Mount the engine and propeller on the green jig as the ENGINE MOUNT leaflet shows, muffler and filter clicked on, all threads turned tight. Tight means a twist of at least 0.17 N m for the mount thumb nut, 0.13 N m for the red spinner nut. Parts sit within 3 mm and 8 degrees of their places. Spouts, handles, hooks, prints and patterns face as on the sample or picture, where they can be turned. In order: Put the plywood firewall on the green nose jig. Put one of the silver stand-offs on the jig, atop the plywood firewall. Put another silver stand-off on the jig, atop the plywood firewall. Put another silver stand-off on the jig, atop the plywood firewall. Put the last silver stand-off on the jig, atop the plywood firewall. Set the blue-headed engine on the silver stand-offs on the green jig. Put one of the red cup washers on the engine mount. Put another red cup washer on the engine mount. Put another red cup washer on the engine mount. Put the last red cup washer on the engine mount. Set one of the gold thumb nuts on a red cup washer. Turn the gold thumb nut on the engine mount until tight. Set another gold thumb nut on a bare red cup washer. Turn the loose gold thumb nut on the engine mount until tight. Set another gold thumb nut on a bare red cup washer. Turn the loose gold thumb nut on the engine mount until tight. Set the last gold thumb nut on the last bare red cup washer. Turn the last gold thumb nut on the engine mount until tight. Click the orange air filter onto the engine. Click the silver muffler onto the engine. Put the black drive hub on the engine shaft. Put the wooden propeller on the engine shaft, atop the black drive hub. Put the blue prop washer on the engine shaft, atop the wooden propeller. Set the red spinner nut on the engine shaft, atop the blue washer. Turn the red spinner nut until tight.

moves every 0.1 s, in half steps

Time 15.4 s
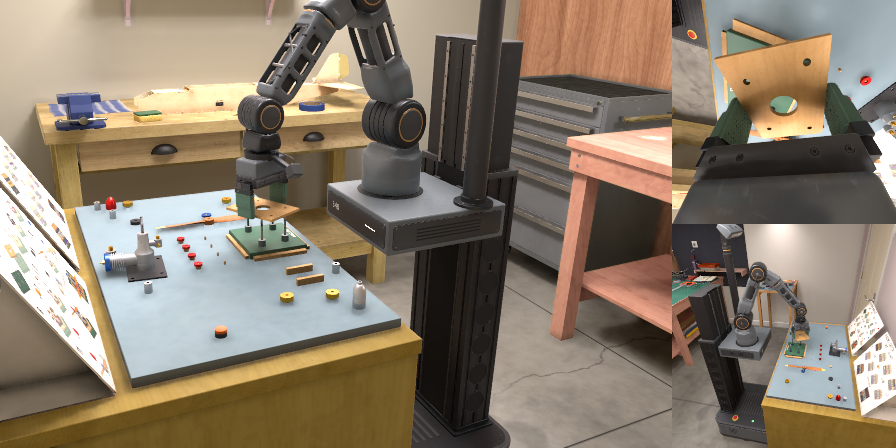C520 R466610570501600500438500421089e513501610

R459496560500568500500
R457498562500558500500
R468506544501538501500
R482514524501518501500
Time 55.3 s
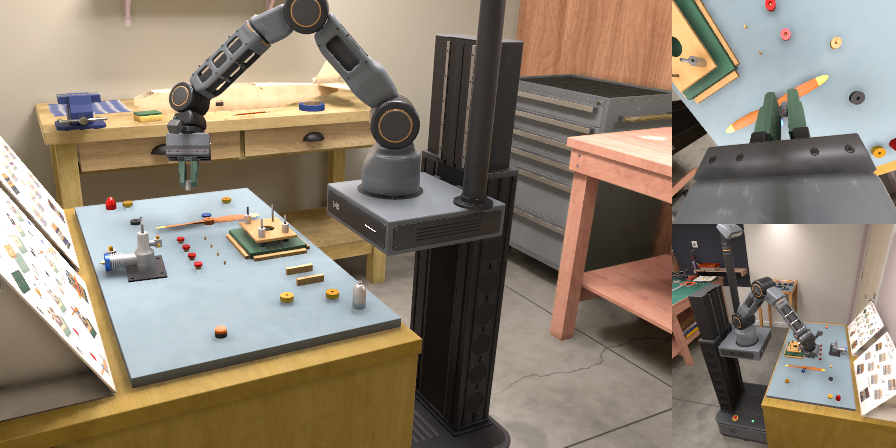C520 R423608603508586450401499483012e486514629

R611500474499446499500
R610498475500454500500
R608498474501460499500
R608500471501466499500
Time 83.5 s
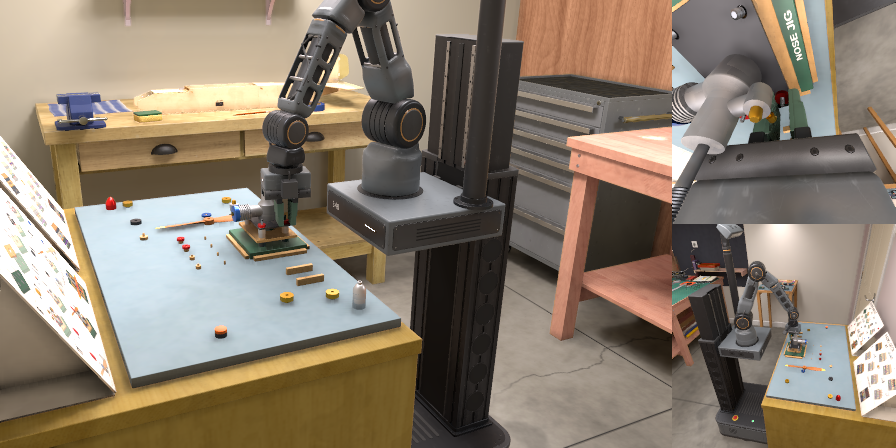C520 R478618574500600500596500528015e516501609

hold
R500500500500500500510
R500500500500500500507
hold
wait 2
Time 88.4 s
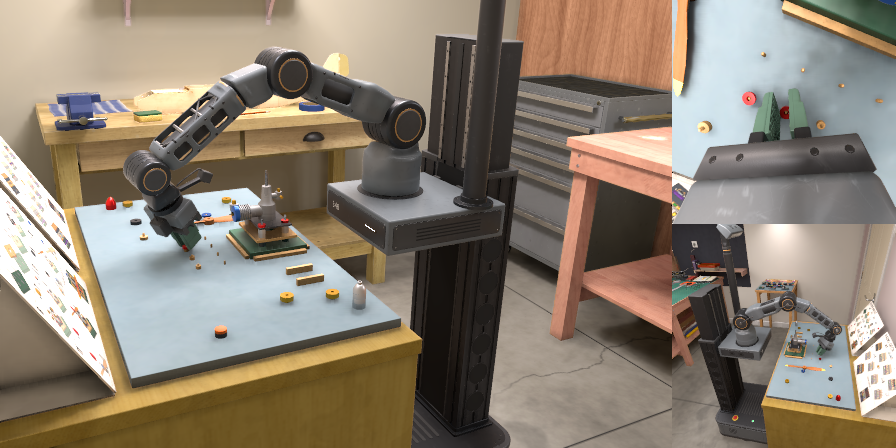C520 R429629571528587541583499445015e476543590

R500490500
R500480500
R501474501500502500500
R506468503
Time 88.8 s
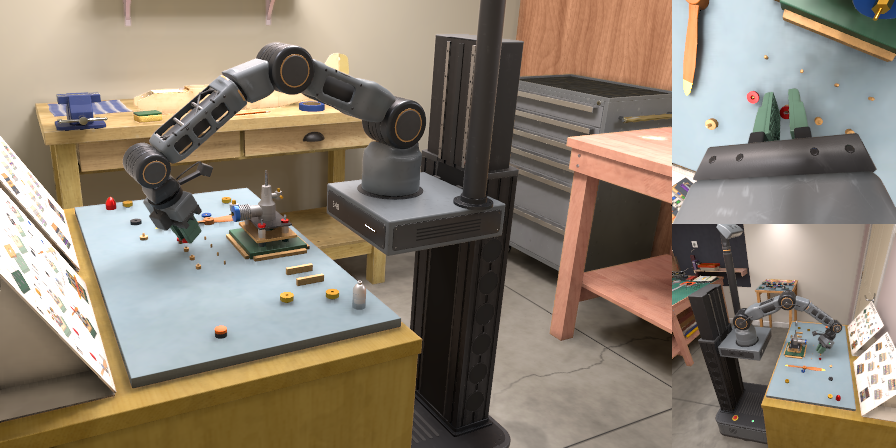C520 R429625571528587541583499444015e477540591

R520450514500506500500
R540434525500512500500
R560430538500524500500
R576438545501536499500
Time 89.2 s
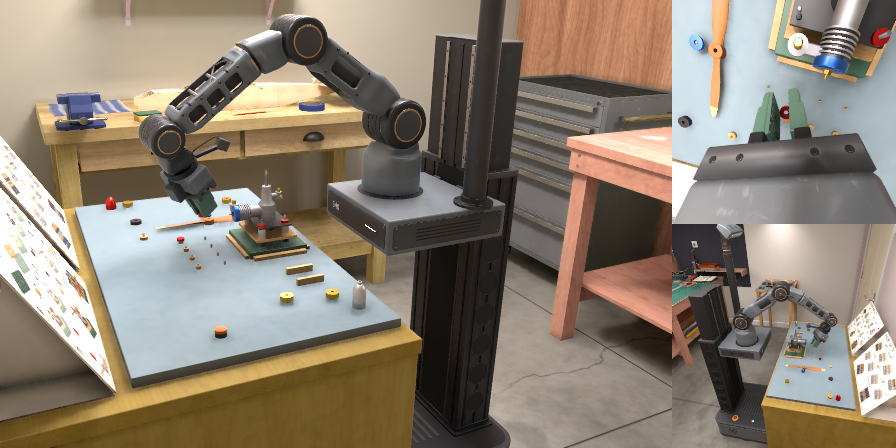C520 R439611577533587537575500434015e483527596

R583444549501544499500
R586454552501548499500
R579482548501542499500
R564512540500534497500
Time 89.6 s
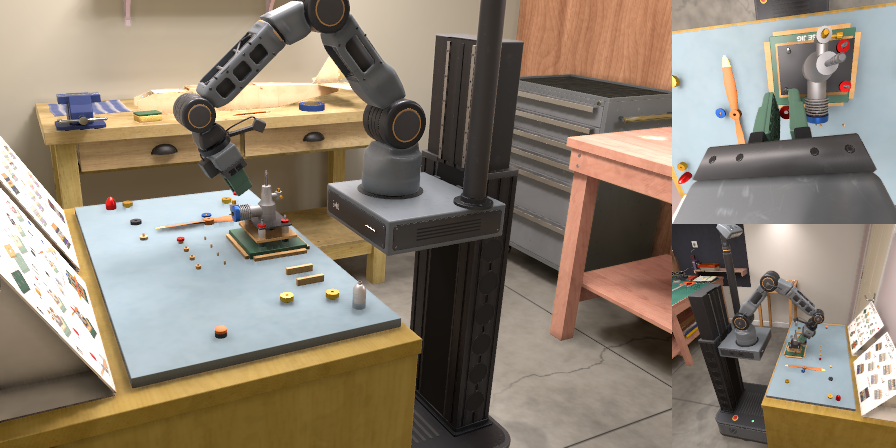C520 R456605588543587525551500414015e494512606

R539528523499522499500
R514530508
R503518500
hold
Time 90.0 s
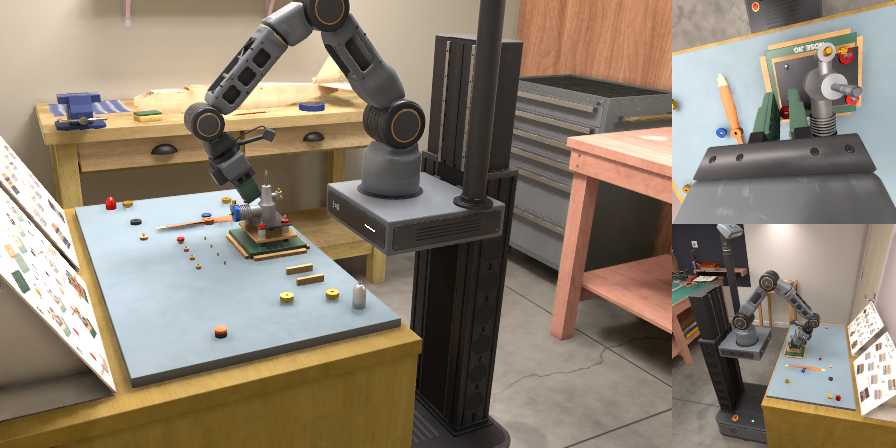C520 R459610590545586522545499411015e494511608

R500500500
hold
hold
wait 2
R500504500
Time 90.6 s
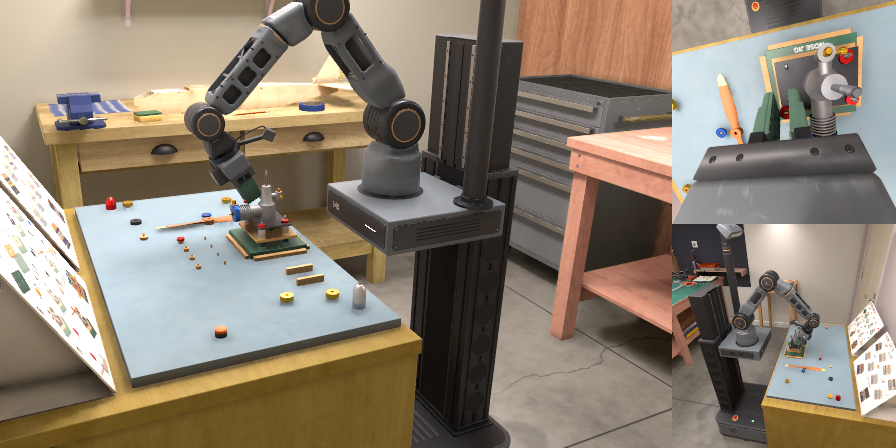C520 R459610590545586522545499411015e494511608

R500508500
R500510500
R500510500
R500510500
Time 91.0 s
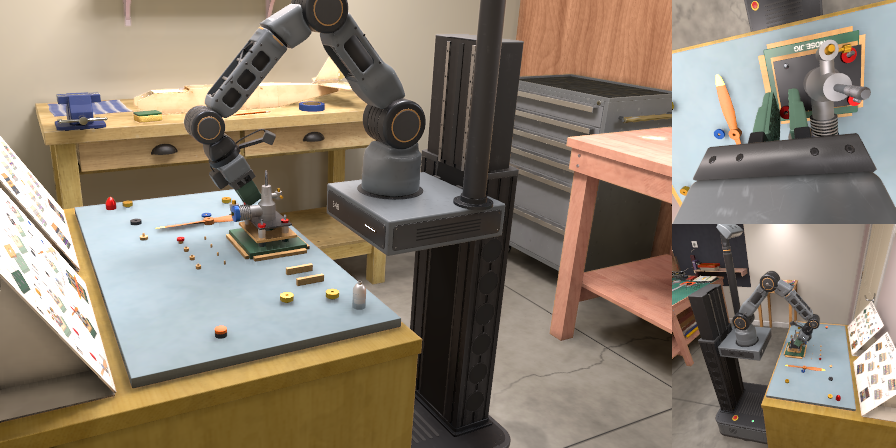C520 R459612590545586522545499411015e493512608

R500510500
R500514500
R500518500
R499516501
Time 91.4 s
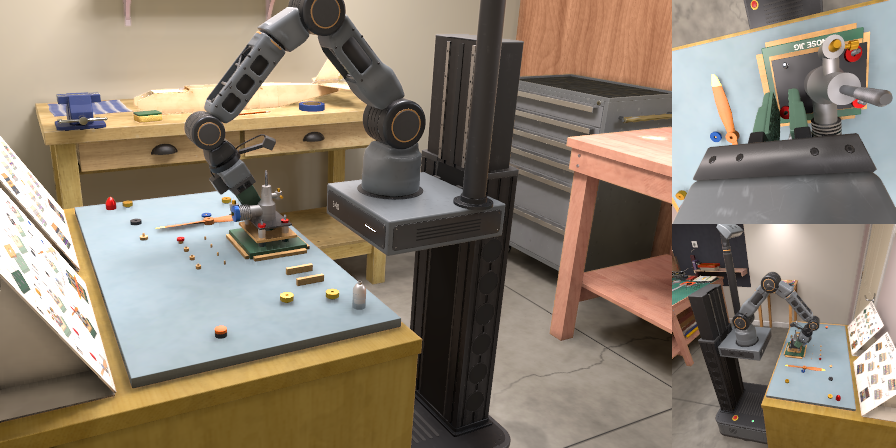C520 R459615590545586522545499411015e492513607

R499510501
R500504500
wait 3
R500500500500500500510
R500500500500500500506
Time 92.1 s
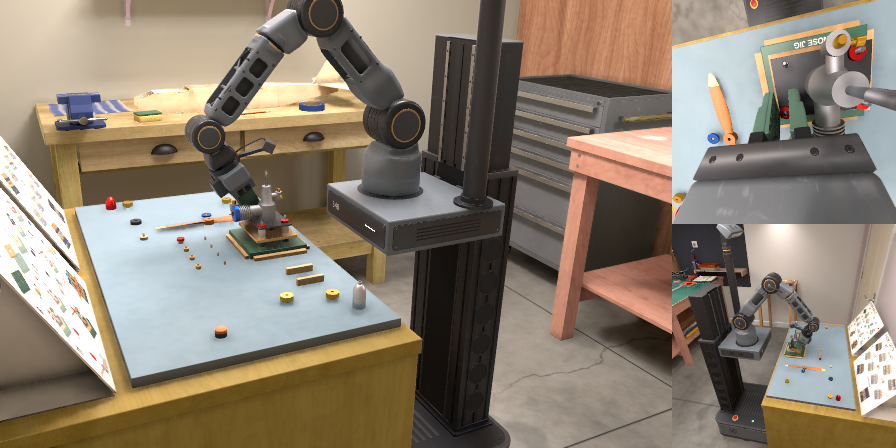C520 R459616590545586522545499411015e491514607

hold
hold
hold
hold
R500494500
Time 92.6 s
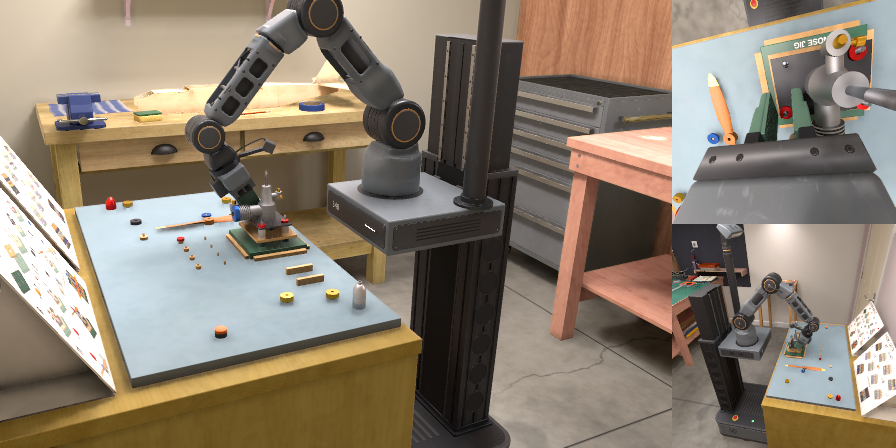C520 R459616590545586522545499411021e491514607

R500482500500502500500
R494462497499506504500
R486440492497512509500
R464444482493526519510
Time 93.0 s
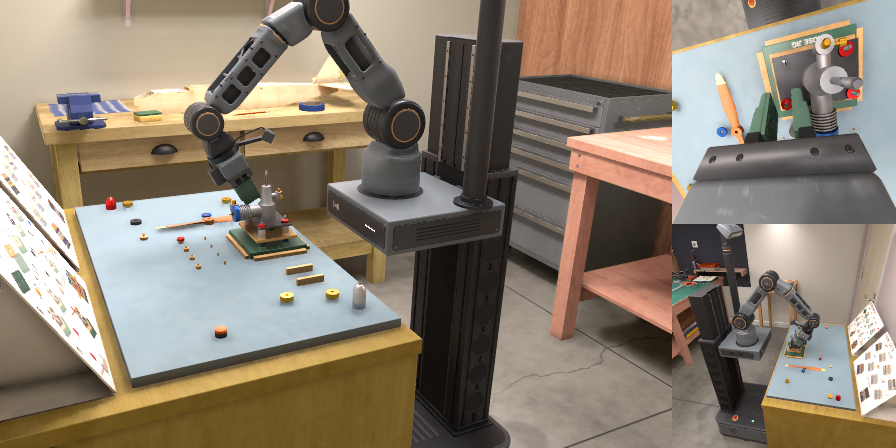C520 R458608589543588519540500409021e495510609

R437472473491544533500
R416504469491554538500
R406532473495554540500
R399548481499550538500
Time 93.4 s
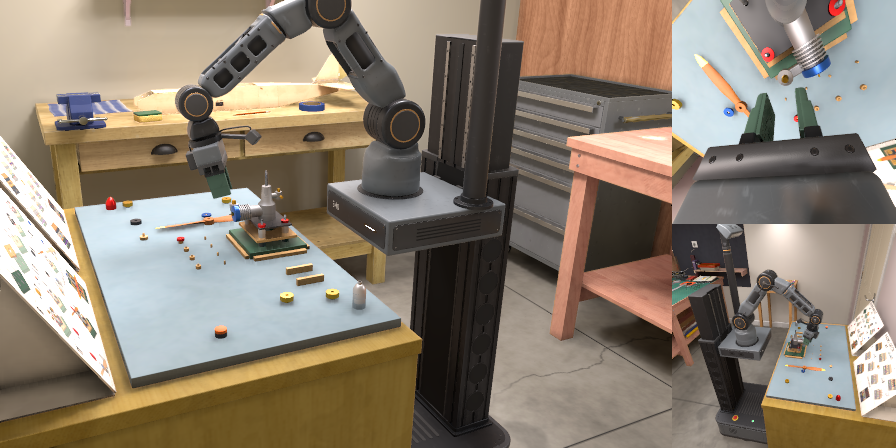C520 R441607583523597501505500400031e494510611

R398554485501544534500
R409558488502534527500
R426560490502522518500
R448554494502512510500
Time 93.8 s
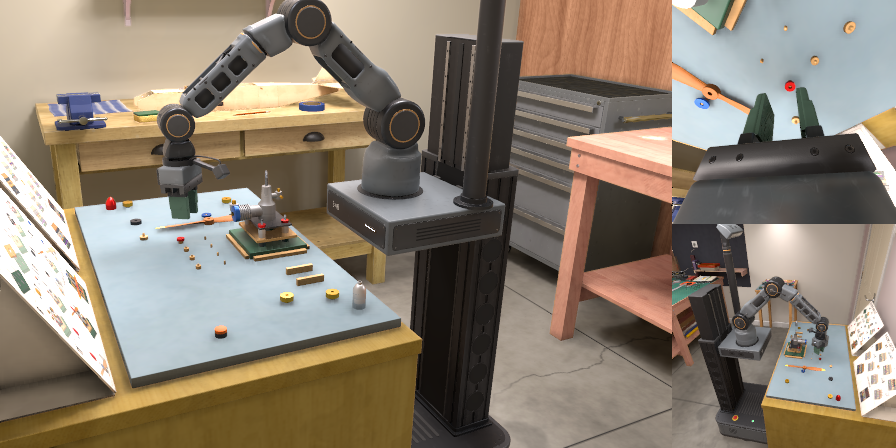C520 R422619580503600499479500402031e484519607

R472542498500506506500
R490526499
R497510500500500503500
hold
